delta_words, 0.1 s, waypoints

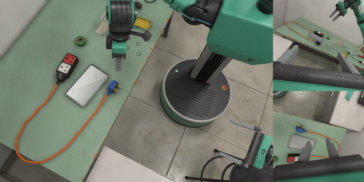R -50 723 386, -7 95 -32, 2 -32 -95, 41. L 341 757 113, -87 24 44, 37 -27 89, 110. Camera 1097, 2 93 35, 100 -2 0

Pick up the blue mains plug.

R left 16 down 37 near 3 tipaway 10 ccw 9 tipleft 4 L right 0 tipaway 0
